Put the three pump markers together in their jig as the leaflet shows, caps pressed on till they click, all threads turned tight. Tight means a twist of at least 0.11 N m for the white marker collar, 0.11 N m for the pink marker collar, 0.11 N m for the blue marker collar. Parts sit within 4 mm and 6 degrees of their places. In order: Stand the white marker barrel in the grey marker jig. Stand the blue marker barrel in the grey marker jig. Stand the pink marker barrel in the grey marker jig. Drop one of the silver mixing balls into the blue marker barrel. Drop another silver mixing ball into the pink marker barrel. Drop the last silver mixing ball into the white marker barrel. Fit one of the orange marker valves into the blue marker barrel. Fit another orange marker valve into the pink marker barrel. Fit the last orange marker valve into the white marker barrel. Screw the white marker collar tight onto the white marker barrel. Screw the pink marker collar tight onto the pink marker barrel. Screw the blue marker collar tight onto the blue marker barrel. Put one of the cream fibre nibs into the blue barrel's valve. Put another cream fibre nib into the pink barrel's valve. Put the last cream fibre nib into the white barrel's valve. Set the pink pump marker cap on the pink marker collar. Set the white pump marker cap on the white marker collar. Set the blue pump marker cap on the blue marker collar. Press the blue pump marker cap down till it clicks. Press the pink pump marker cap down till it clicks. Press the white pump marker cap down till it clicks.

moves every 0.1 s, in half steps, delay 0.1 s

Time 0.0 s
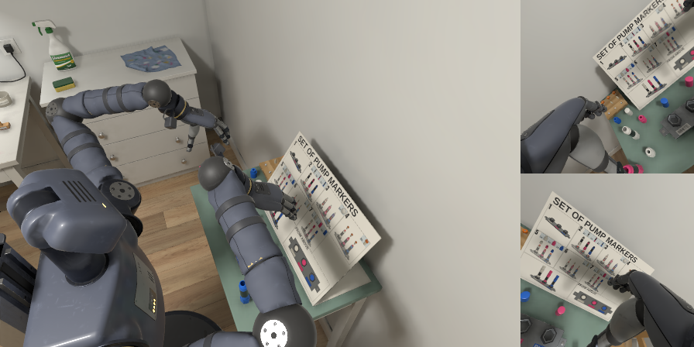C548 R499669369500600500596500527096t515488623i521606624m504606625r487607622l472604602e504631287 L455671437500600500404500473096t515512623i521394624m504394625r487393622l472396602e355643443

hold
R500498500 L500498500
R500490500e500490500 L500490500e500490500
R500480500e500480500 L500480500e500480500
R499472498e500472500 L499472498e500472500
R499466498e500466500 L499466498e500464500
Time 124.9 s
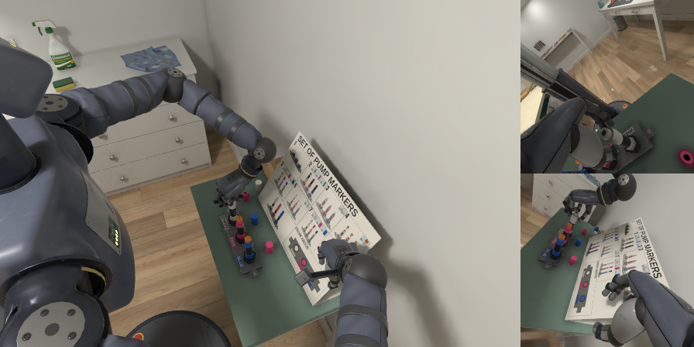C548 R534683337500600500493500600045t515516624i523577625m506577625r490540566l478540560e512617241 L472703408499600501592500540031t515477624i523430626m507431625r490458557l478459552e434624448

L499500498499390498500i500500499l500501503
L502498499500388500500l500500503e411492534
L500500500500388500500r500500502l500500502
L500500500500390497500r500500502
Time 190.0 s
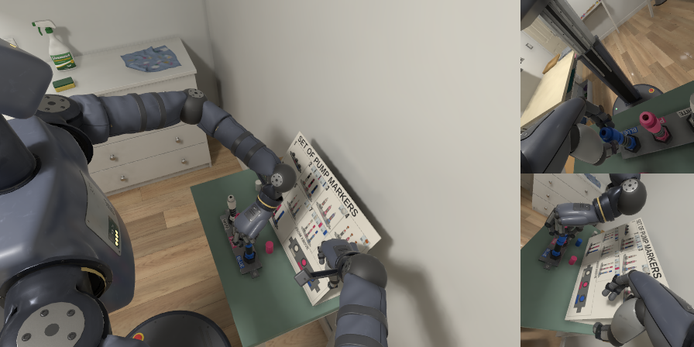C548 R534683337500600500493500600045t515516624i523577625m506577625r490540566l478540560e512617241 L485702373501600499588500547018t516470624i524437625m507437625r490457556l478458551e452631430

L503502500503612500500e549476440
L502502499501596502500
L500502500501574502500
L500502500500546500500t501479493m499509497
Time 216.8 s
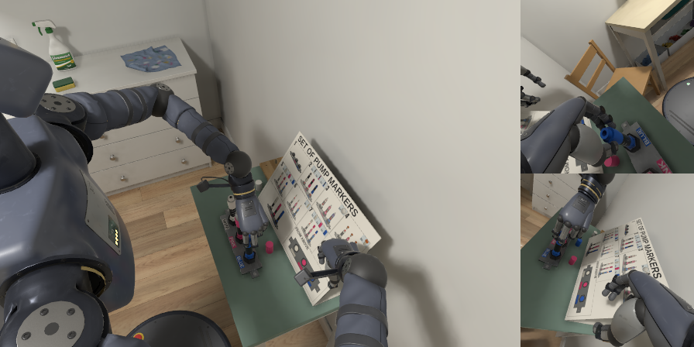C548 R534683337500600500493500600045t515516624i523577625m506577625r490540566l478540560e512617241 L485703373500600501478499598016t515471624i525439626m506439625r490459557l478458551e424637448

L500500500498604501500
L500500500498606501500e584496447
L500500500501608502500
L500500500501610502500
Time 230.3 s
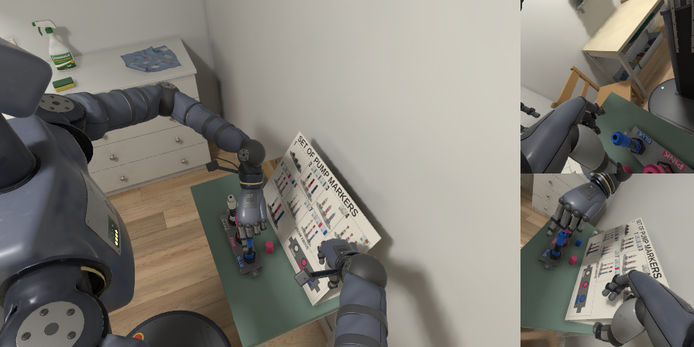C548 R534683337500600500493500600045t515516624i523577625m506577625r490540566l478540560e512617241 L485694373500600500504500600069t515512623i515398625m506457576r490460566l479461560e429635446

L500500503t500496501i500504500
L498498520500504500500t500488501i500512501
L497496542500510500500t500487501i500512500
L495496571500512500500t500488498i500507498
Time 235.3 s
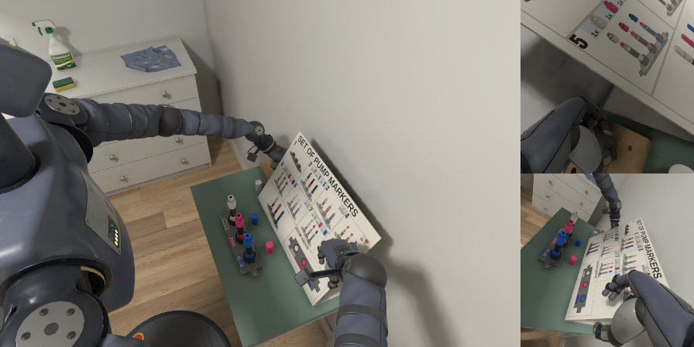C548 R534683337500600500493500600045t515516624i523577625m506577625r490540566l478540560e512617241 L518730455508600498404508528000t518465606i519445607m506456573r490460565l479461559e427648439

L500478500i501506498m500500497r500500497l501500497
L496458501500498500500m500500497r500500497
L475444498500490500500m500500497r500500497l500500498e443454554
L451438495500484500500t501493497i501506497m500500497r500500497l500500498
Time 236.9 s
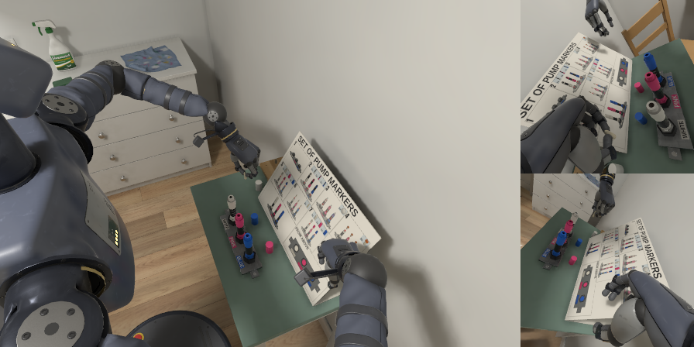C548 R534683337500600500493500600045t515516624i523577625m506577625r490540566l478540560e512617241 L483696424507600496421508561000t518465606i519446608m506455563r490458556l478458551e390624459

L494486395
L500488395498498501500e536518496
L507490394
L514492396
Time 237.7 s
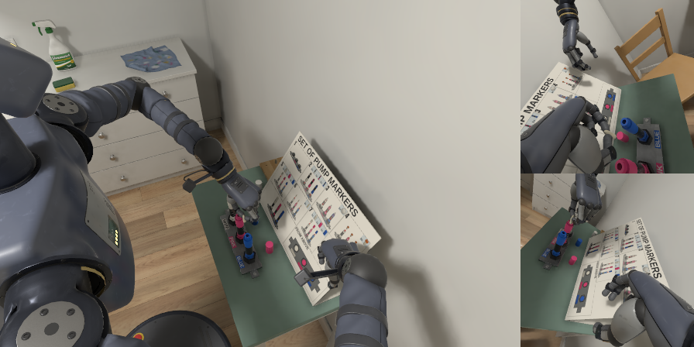C548 R534683337500600500493500600045t515516624i523577625m506577625r490540566l478540560e512617241 L485692380506600496419508559000t518465606i519446608m506455563r490458556l478458551e407636454

L505518478
L501510492
hold
hold
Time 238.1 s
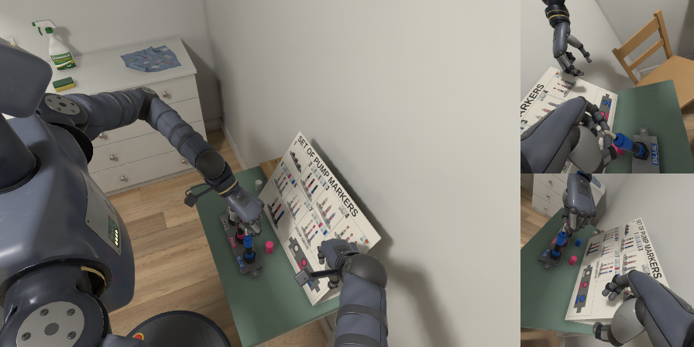C548 R534683337500600500493500600045t515516624i523577625m506577625r490540566l478540560e512617241 L486695373507600495420508559000t518465606i519446608m506455563r490458556l478458551e411641450

L503504503500500503500
L503506503498500504500
L503508503
L501508502
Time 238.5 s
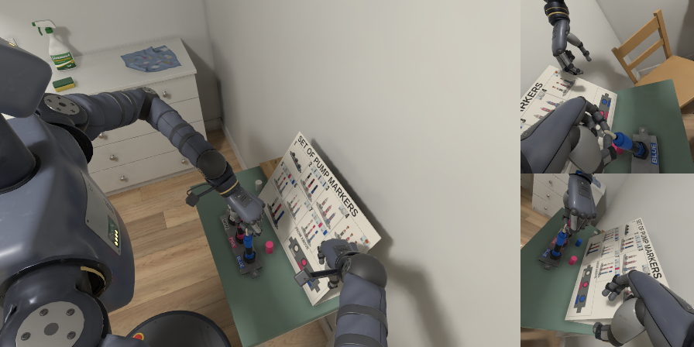C548 R534683337500600500493500600045t515516624i523577625m506577625r490540566l478540560e512617241 L487696373505600495420507559000t518465606i519446608m506455563r490458556l478458551e412641450

L499506498
L499504498
L500504500
L500504500
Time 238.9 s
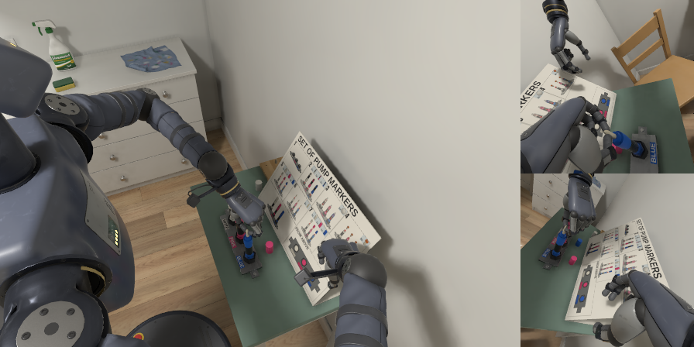C548 R534683337500600500493500600045t515516624i523577625m506577625r490540566l478540560e512617241 L487697374505600495420507559000t518465606i519446608m506455563r490458556l478458551e412641450

hold
hold
hold
L500504500t500497499i500503499
L500508500t500499500i500501500
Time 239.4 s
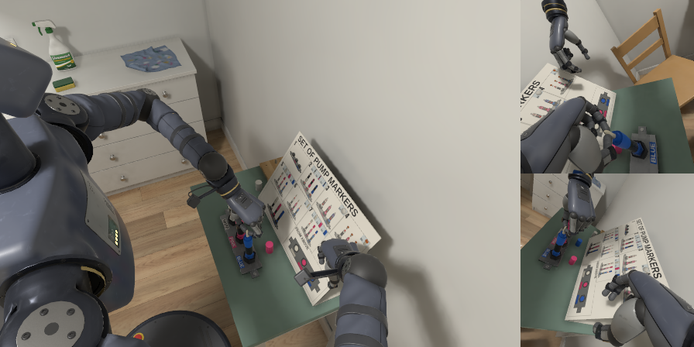C548 R534683337500600500493500600045t515516624i523577625m506577625r490540566l478540560e512617241 L487698374505600494420507559000t518465606i519446608m506455563r490458556l478458551e412641450

L498510501t500502500i500499500
L498508501t500503499i500497499
L500504500t500504501i499496499
Lt500507501i499490500m500501503r500501502l500501501
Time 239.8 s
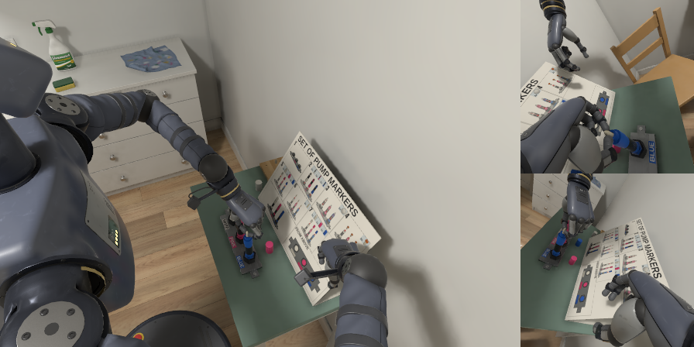C548 R534683337500600500493500600045t515516624i523577625m506577625r490540566l478540560e512617241 L487700374505600494420507559002t517467606i519445608m506455563r490458556l478458551e411642450

L500498500t500504500m500500506r500502506l501503503
L498492501t500501499m500500506r500501505l500501504
L498480507t500499500m500500506l500501503
L493470519m500501505r500500502l501501505
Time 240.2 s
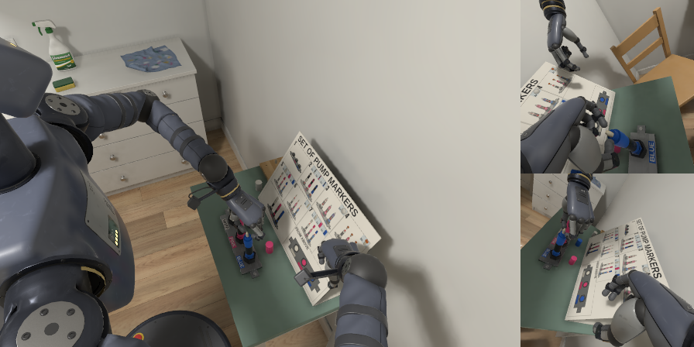C548 R534683337500600500493500600045t515516624i523577625m506577625r490540566l478540560e512617241 L486699374505600494420507559011t517472606i518435608m506456568r490460561l478460553e411642450

L482474550500494500500m500501504r500500502
L471484577500488500500r500500502l501500504
L464494594500484500500r500500502l500500502
L463498598500482500500r500500502
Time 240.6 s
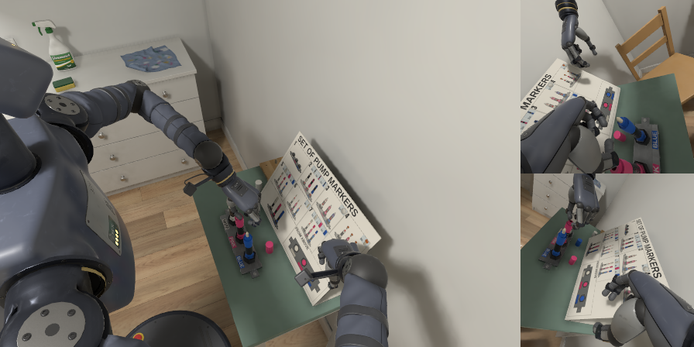C548 R534683337500600500493500600045t515516624i523577625m506577625r490540566l478540560e512617241 L483694384505600495417507555010t517471607i518435608m506457574r490459563l479461558e403635455

L466504598500482500500r500500502
L470508597500482500500
L477510599500482500500
L487512601500482500500
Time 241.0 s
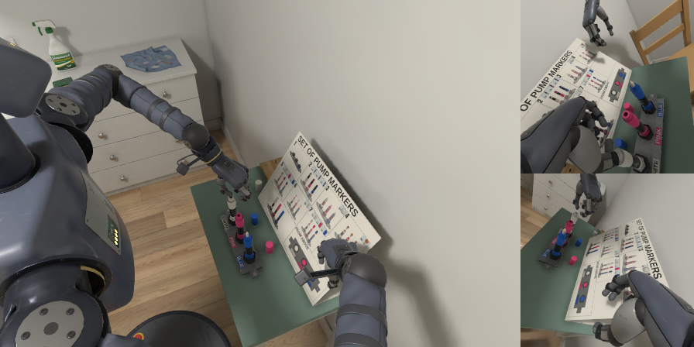C548 R534683337500600500493500600045t515516624i523577625m506577625r490540566l478540560e512617241 L476695406507600496410508543010t517471607i518435608m506457574r490460565l479461559e386625458

L501520602502484499500
L516524599502486499500e500486503
L533528590501486502500
L547530586501484502500
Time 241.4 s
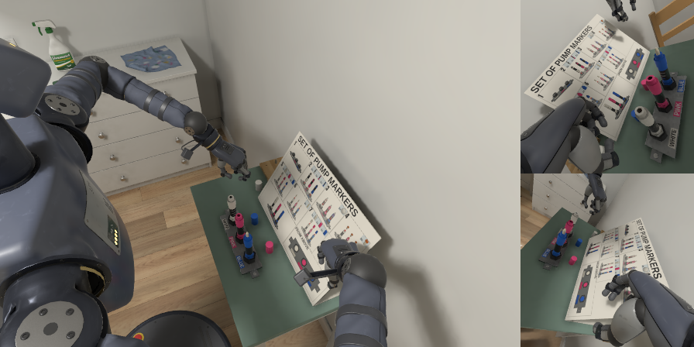C548 R534683337501600500493500600045t515516624i523577625m506577625r490540566l478540560e512617241 L476699428508600497406508532010t517471607i518435608m506457574r490460566l479461559e380620459

L558536577500484500500
L566536570502486499500
L572536565502486499500
L576536561502486499500
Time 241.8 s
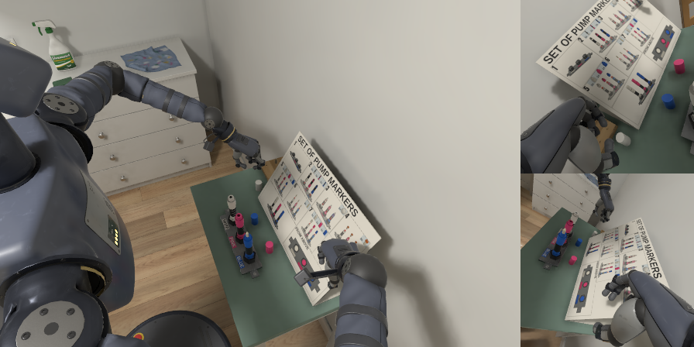C548 R534683337500600500493500600045t515516624i523577625m506577625r490540566l478540560e512617241 L488706445507600497403508521010t517471607i518435608m506457574r490460566l479461559e390625459

L578540557502488499500
L577540556503490500500
L567540551503494500500
L555538543
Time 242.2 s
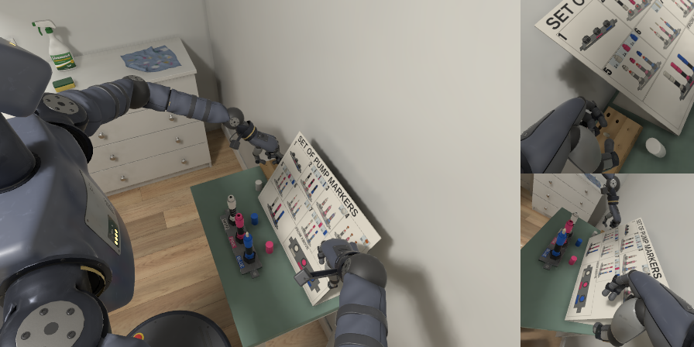C548 R534683337501600500493500600045t515516624i523577625m506577625r490540566l478540560e512617241 L505715458508600498401508512010t517471607i518435608m506457574r490460566l479461559e406635454

L538534528
L523526515
L511516507
hold
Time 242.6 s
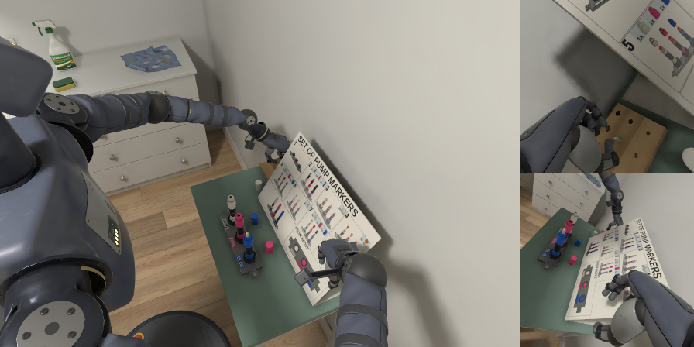C548 R534683337500600500493500600045t515516624i523577625m506577625r490540566l478540560e512617241 L514722465508600499401508511010t517471607i518435608m506457574r490460566l479461559e419642447

hold
hold
L497514500500498500500
L497528500
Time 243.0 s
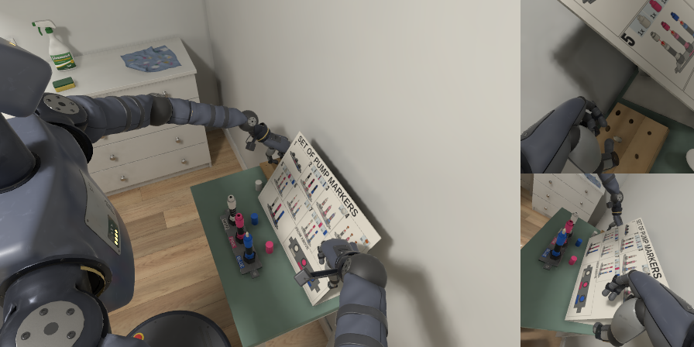C548 R534683337500600500493500600045t515516624i523577625m506577625r490540566l478540560e512617241 L514723465508600499401508511010t517471607i518435608m506457574r490460566l479461559e420643446

L499532498
L502528499
L500520500
L499510498
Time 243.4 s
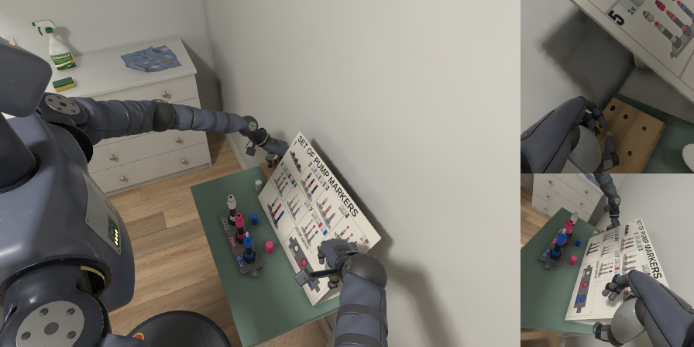C548 R534683337500600500493500600045t515516624i523577625m506577625r490540566l478540560e512617241 L514729465508600499401508511010t517471607i518435608m506457574r490460566l479461559e422647443

hold
hold
hold
L501498502t500495500i500505500
hold
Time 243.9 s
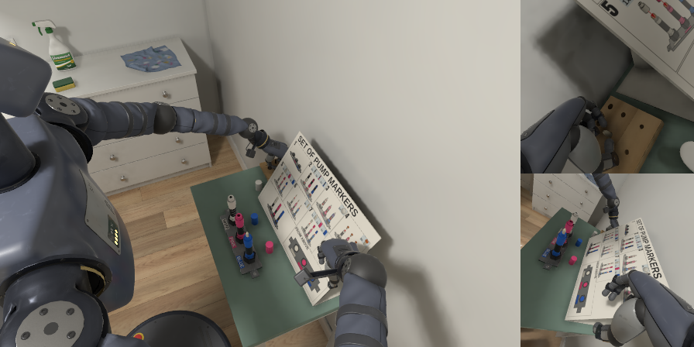C548 R534683337500600500493500600045t515516624i523577625m506577625r490540566l478540560e512617241 L514730465508600499401508511010t517471607i518435608m506457574r490460566l479461559e423648442

Li500505500
Lt500498500i501505500
Li501505500
Lt500498500i501505500
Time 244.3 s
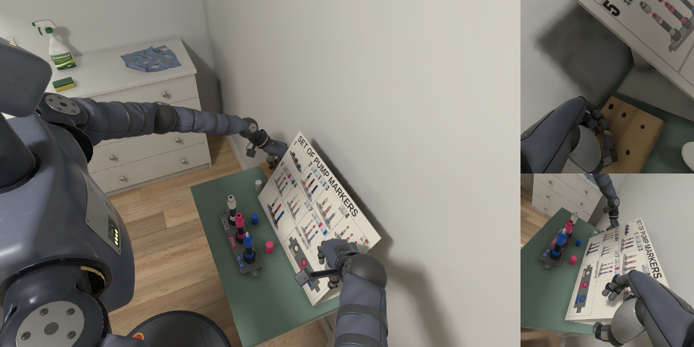C548 R534683337500600500493500600045t515516624i523577625m506577625r490540566l478540560e512617241 L514730465508600499401508511002t517466607i518441608m506457574r490460566l479461559e423648442

Lt500497500i500505500
Lt500501500i500501500
Lt500499498i500502498
Lt501496497i501505497m500500497r500500497l500500498
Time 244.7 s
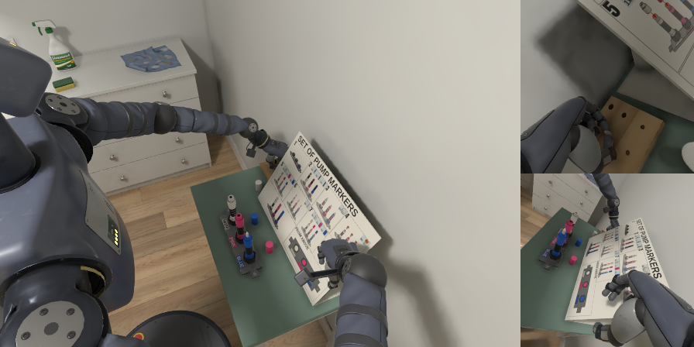C548 R534683337500600500493500600045t515516624i523577625m506577625r490540566l478540560e512617241 L514730465508600499401508511000t517465607i519445609m506457574r490460566l479461559e423648442

Lt501493496i501506496l501500497
L500498500t501494497m500500497r500500497
L499478498t501493497i501506497m500500497r500500497l501499497e489482518
L495458497m500500497r500500497e473468533
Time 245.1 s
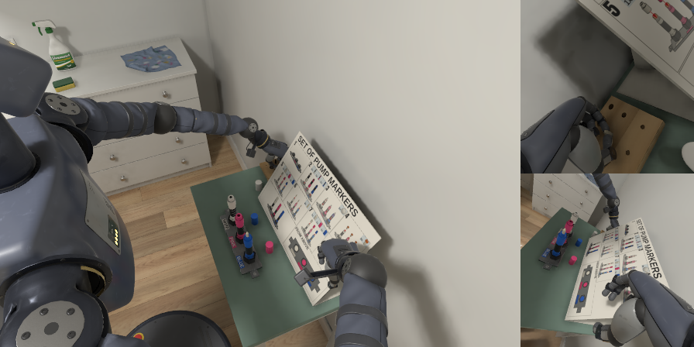C548 R534683337500600500493500600045t515516624i523577625m506577625r490540566l478540560e512617241 L514730465508600499401508511000t517465605i519446607m507457571r490460563l479461557e423648442

L470448478500506500500m500500497r500500497l500500498e444460545
L445448455500514500500m500500497r500500497l500500498e418454549
L428454441499518498500e413454543
L421460436497520500500m500500497r500499498l500499498
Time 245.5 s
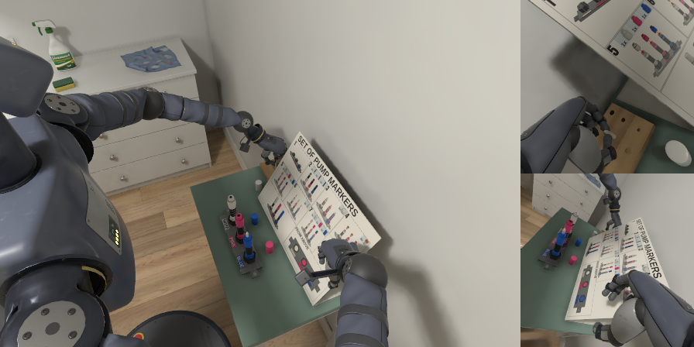C548 R534683337500600500493500600045t515516624i523577625m506577625r490540566l478540560e512617241 L508720460508600500402508515000t518465606i519446607m507457567r490460559l479461554e411639451

L421464433498522501500
L426466429498522501500
L435466424498522501500m500499499r499499499l500499499
L443464418500522500500
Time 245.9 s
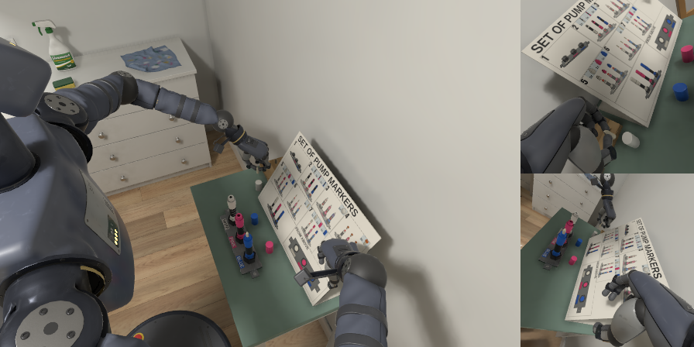C548 R534683337500600500493500600045t515516624i523577625m506577625r490540566l478540560e512617241 L491711446508600498405508530000t518465606i519446607m507457564r491459557l479460552e394630457

L453464411500520500500
L465464407498520501500m500499499r500499499l500499499
L479464402498520501500
L489464401498518501500e513496502
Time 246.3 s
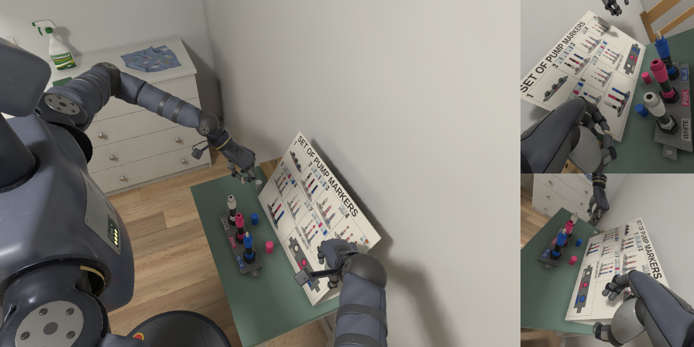C548 R534683337500600500493500600045t515516624i523577625m506577625r490540566l478540560e512617241 L481703427508600497411508545000t518465606i519446607m507455563r490458556l478458551e386625459

L498466399498518501500
L501470399500518500500
L502476407500512500500
L502482419498506501500
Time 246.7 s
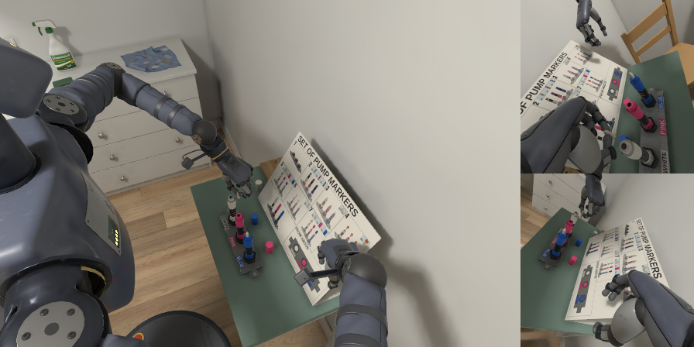C548 R534683337500600500493500600045t515516624i523577625m506577625r490540566l478540560e512617241 L479696405507600496418508556000t518465606i519446607m507455563r490457556l478458551e390626459

L502494441
L502506462
L500506482
L500502494
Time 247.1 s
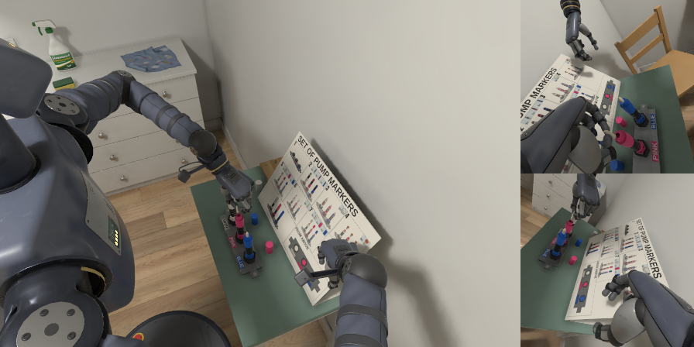C548 R534683337500600500493500600045t515516624i523577625m506577625r490540566l478540560e512617241 L479695391506600495419508558000t518465606i519446607m507455563r490457556l478458551e396631457

hold
hold
L501504502
L503508503498500501500
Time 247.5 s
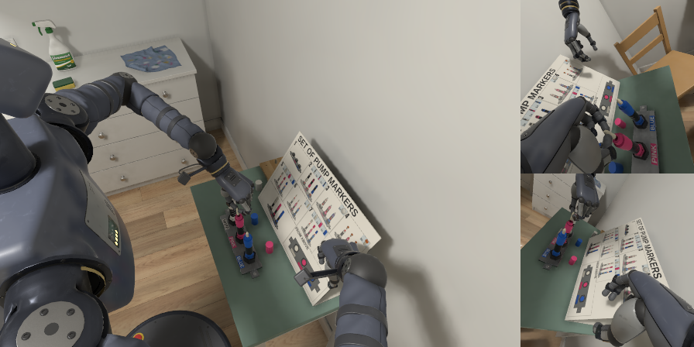C548 R534683337500600500493500600045t515516624i523577625m506577625r490540566l478540560e512617241 L479695391506600495419508559000t518465606i519446607m507455563r490457556l478458551e397632457

L501508502
L500506503
L498506501
L500506500
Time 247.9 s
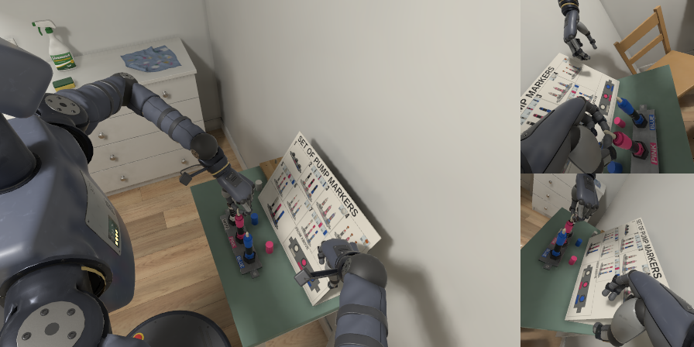C548 R534683337500600500493500600045t515516624i523577625m506577625r490540566l478540560e512617241 L480697391506600494419508559000t518465606i519446607m507455563r490457556l478458551e397632456

L499506498
hold
L500502500
hold
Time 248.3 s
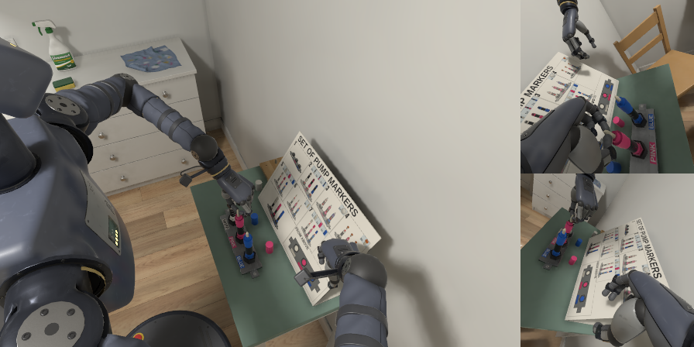C548 R534683337500600500493500600045t515516624i523577625m506577625r490540566l478540560e512617241 L480698391506600495419508558000t518465606i519446607m507455563r490457556l478458551e397633456

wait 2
L500504500t500497499i500503499
L500508500t500500499i500501500
L500508500t500502500i500499500
L500506500t500503500i500497500
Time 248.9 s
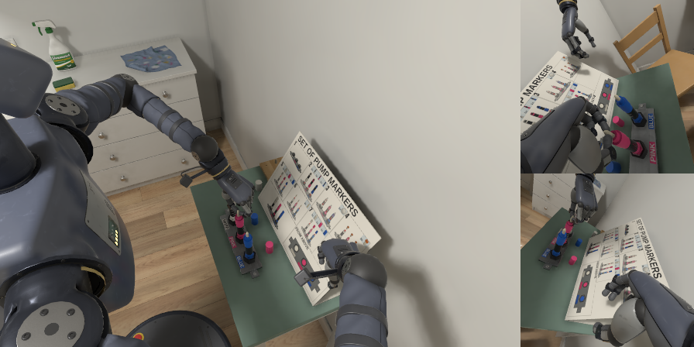C548 R534683337500600500493500600045t515516624i523577625m506577625r490540566l478540560e512617241 L480699391506600495419508558000t517465606i519446608m507455563r490457556l478458551e397633456

L500504500t500504500i499496499
Lt500507501i499491499m500501503r500501502l500501501
L500498500t500503500i499492500m500501506r500503503l501503503
L500494500t500501500r500502506l500502504
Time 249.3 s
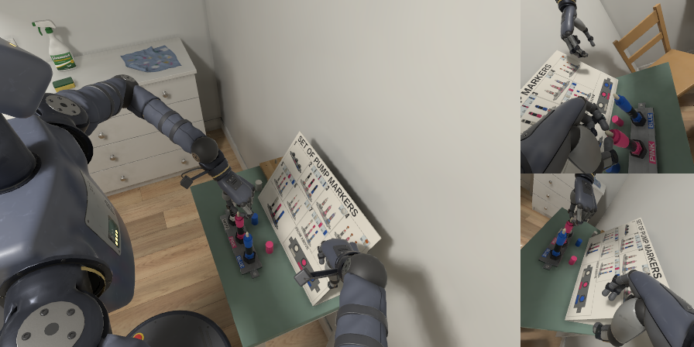C548 R534683337500600500493500600045t515516624i523577625m506577625r490540566l478540560e512617241 L480700391506600494419508558007t517470606i518440607m507455563r490458556l478458551e397633456

L501482507m500500506r500501504l500500505
L503472521m500500506r500500503l501501505
L506484553500490500500r500500502l501501504
L509504584500478500500r500500502
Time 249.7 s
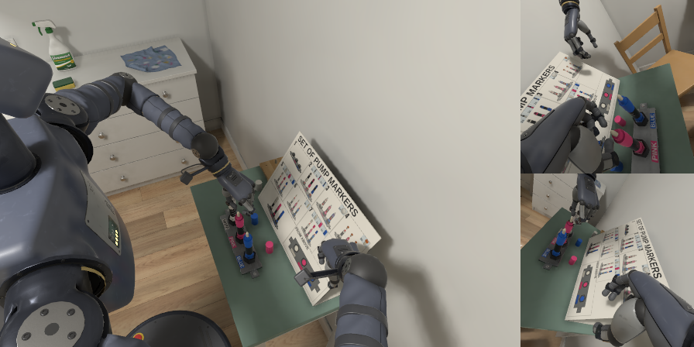C548 R534683337500600500493500600045t515516624i523577625m506577625r490540566l478540560e512617241 L480696393506600495419508558010t517471606i518435608m507456571r490460562l478460557e396631457

L511520599500472500500r500500502
L511526602500470500500r500500502l500500501
L515528600500470500500r500500502
L519528599502472499500
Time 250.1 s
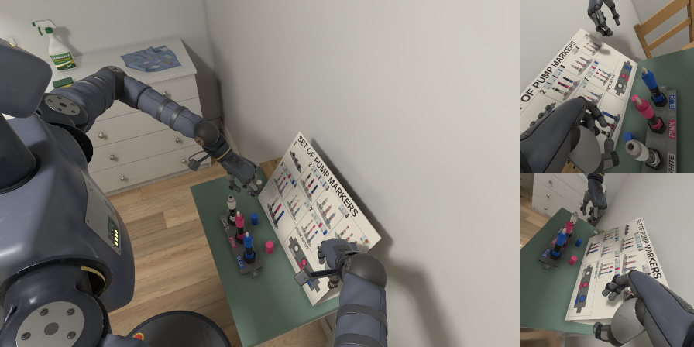C548 R534683337500600500493500600045t515516624i523577625m506577625r490540566l478540560e512617241 L483699413507600496410508542010t517471606i518435608m507456574r490460564l479461559e390627458

L524528598502474499500e504496502
L528530597502474499500
L535528593502474499500m499500501
L540530592500476500500
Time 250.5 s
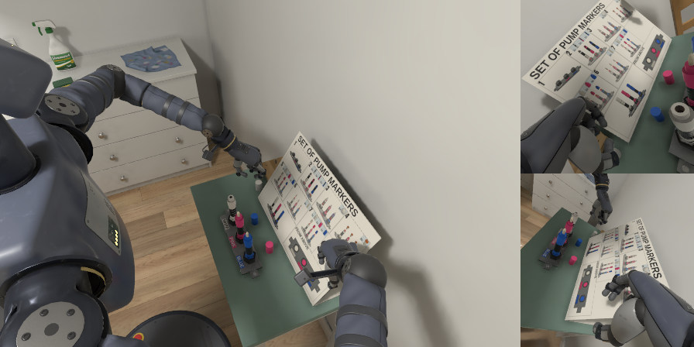C548 R534683337500600500493500600045t515516624i523577625m506577625r490540566l478540560e512617241 L488706435508600497403508522010t517471606i518435608m507456574r490460566l479461560e390627458

L544528591502476499500
L549528587502476499500
L552530585503476500500
L553530584503478500500
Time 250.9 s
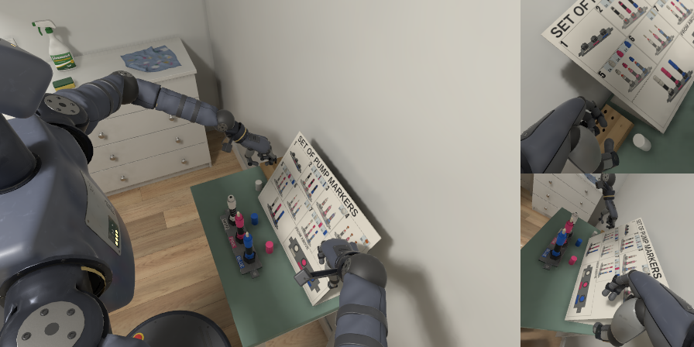C548 R534683337501600500493500600045t515516624i523577625m506577625r490540566l478540560e512617241 L498712455508600499400508504010t517471606i518435608m506456574r490460566l479461560e398632457

L548532575502486499500
L542532564
L528530545
L515526524
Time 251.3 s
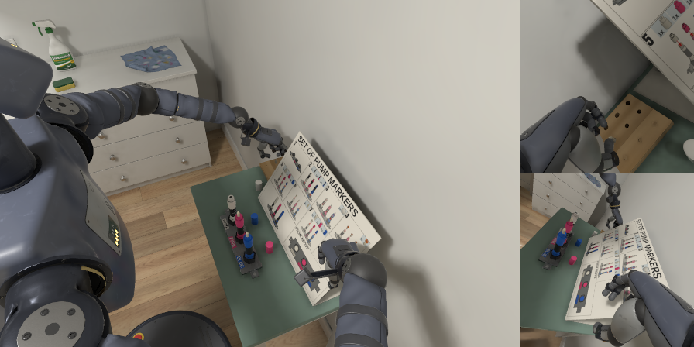C548 R534683337501600500493500600045t515516624i523577625m506577625r490540566l478540560e512617241 L508719472509600500401509493010t517471606i518435608m506456574r490460566l479461560e411639451

L506516510
hold
hold
hold
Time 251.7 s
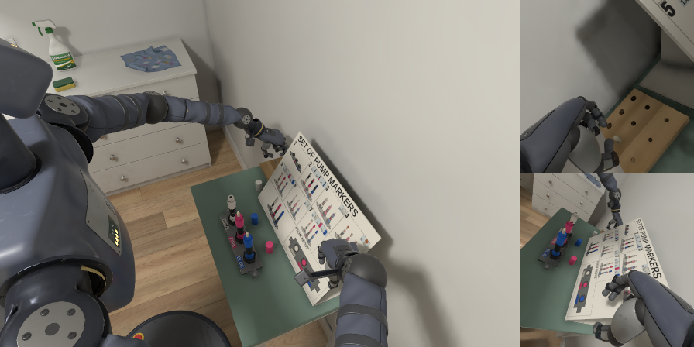C548 R534683337500600500493500600045t515516624i523577625m506577625r490540566l478540560e512617241 L510723475509600500401509493010t517471606i518435608m506456574r490460566l479461560e416643448

L500514500
L500528500
L499532498
L498528501
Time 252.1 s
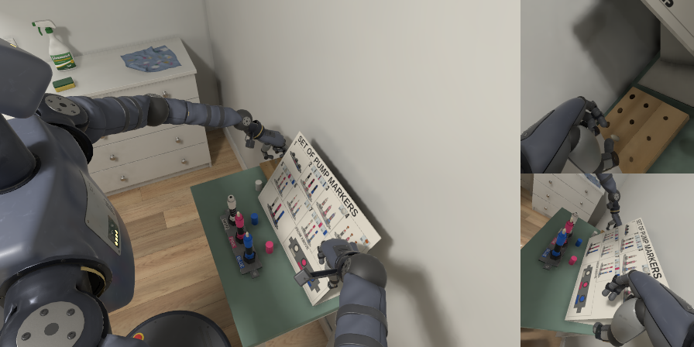C548 R534683337500600500493500600045t515516624i523577625m506577625r490540566l478540560e512617241 L511726475509600501401509494010t517471606i518435608m506456574r490460566l479461560e418645446

L500518500
L500508500
hold
hold
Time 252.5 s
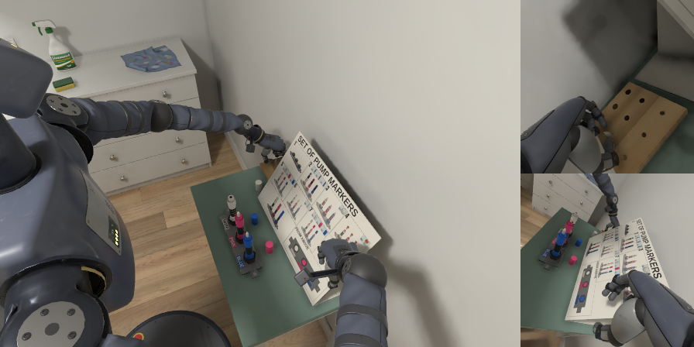C548 R534683337500600500493500600045t515516624i523577625m506577625r490540566l478540560e512617241 L511730475509600501401509494010t517471606i518435608m506456574r490460566l479461560e420647444

hold
Lt500495500i500505500
hold
Li500505500
Li501505500
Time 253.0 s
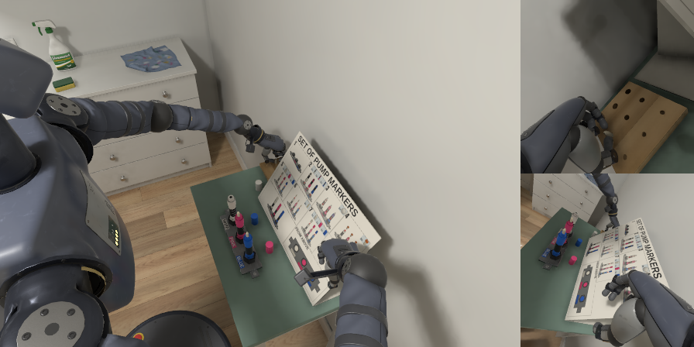C548 R534683337500600500493500600045t515516624i523577625m506577625r490540566l478540560e512617241 L510730475509600501401509494004t517467606i518439608m506456574r490460566l479461560e420647444

Lt500499500i501505500
Lt500498500i501505500
Lt500497500i500505500
Lt500497500i500505499
